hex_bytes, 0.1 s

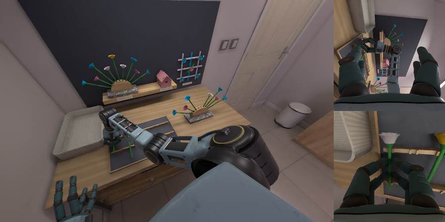R -327 604 364, -21 98 -8, 90 22 38, 4, tips 19 -9 131, 19 11 131, -19 11 131, -19 -9 131. L -300 455 100, -34 -6 94, -4 -100 -8, 112, tips 19 66 131, 19 -66 131, -19 -66 131, -19 66 131. Base. Head -47 43. Camera 652, 0 69 73, 100 0 0

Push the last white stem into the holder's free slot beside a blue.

80483878882C8237AEFFF800800800800800800800800800800800800800800800800800800000800800800800800800800800800800800800800800800800800
